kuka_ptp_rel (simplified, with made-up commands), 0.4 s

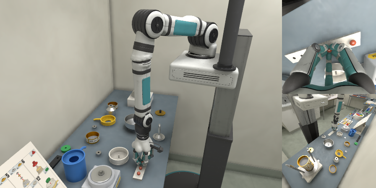R joints -60 74 109 -7 -3 43, 241 323 30, -1 0 -100, 91 41 0, 12, tips 0 -13 147, 14 -4 148, 9 12 148, -9 11 147, -13 -4 147. Torso joints 918. Base. Camera -40 1046 749, 34 -85 -41, -92 -38 1

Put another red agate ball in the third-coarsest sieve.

PTP_REL {A1 1.46, A2 -9.41, A3 8.55, A4 -2.61, A5 0.85, A6 1.15}
GRIP(0.0)
